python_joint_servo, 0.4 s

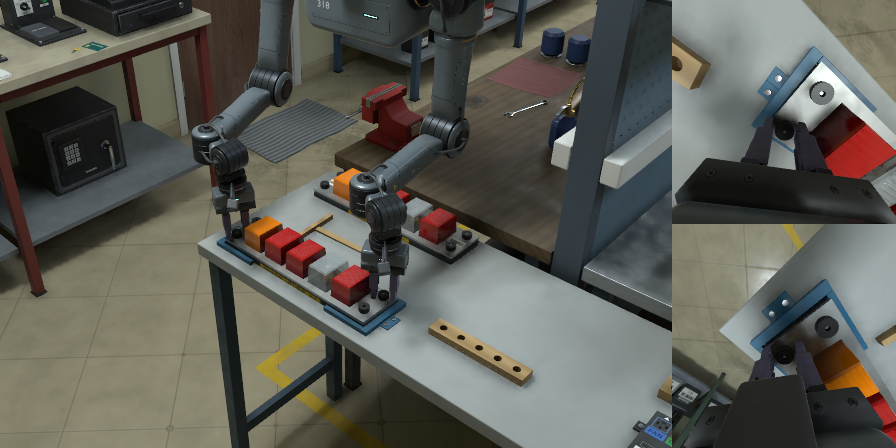R joints 5 1 -11 85 -73 -88 -151, 385 -118 40, 0 0 -100, -82 57 0, 32. L joints -4 0 -3 94 70 -90 136, 361 303 40, 0 1 -100, 39 -92 -1, 32. Torso joints 638. Base. Camera 1496 1072 1154, -65 -51 -56, -62 79 -1
right.servo_j([0.082, 0.017, -0.185, 1.484, -1.280, -1.537, -2.638])
right.gripper.move(0.032)
left.servo_j([-0.071, 0.003, -0.056, 1.640, 1.217, -1.563, 2.380])
left.gripper.move(0.032)
torso.move(0.638)
base.move(0.000, 0.000, 0.000)

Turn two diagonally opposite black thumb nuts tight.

right.servo_j([0.083, 0.017, -0.186, 1.482, -1.279, -1.536, -2.638])
right.gripper.move(0.017)
left.gripper.move(0.018)
